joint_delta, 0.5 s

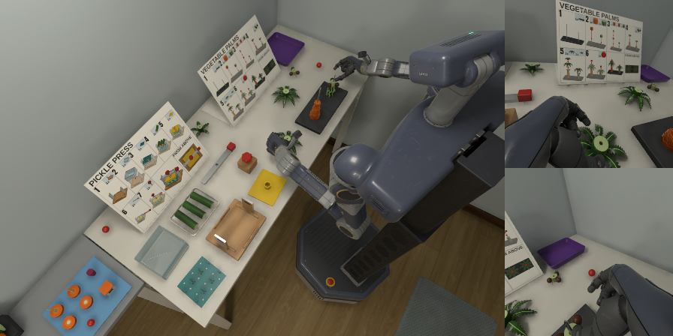R joints 82 69 -107 102 27 -33 106, 545 -308 118, 46 52 -72, 75 -66 0, 37, tips 15 11 124, 15 82 125, 7 44 74, -10 40 66, -22 40 59. L joints 42 -13 -34 113 31 -59 15, 448 93 74, 20 -71 -68, -96 -27 0, 32, tips 15 -14 124, 15 -79 125, 7 -44 74, -10 -40 66, -21 -39 60. Torso joints 638. Base. Camera -77 639 1170, 40 -28 -87, -63 -78 -3

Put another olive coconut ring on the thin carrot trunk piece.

R263561504230641584452497t500502500i501499500m500500500r500500500l501500501 L500498501502500499499500t500500500i500500500m500500500r500500500l500500500 B500500500
